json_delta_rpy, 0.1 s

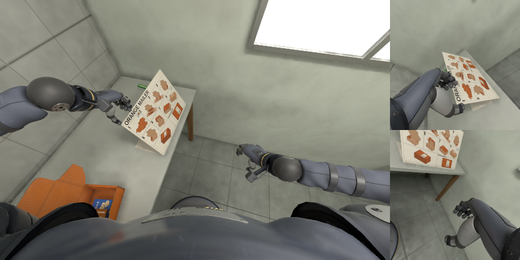R 329 -221 165, 0 1 -100, 94 34 0, 60, tips 15 10 124, 21 85 125, 4 84 125, -12 85 121, -27 83 111. L 442 269 357, 0 0 -100, -97 26 0, 50, tips 15 -15 124, 21 -79 126, 4 -79 125, -12 -79 122, -27 -82 109. Base. Head 0 58. Camera 118 0 766, 53 0 -85, 0 -100 0

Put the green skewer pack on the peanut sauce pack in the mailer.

{"base": {"forward": 25.6, "left": 0.0, "turn_left": -0.2}}
